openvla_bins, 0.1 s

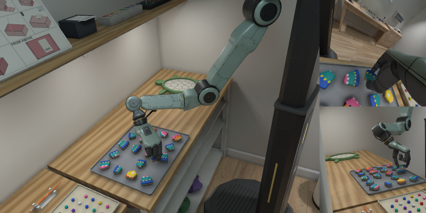R -21 229 1179, 10 85 52, 49 41 -77, 17, tips 19 30 148, 20 79 150, 8 52 78, -14 50 70. Base. Camera 893, -9 -84 -53

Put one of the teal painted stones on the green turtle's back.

134 117 144 129 149 141 4 128 128 128 128 128 128 128 128 128 128 128 128 128 128 128
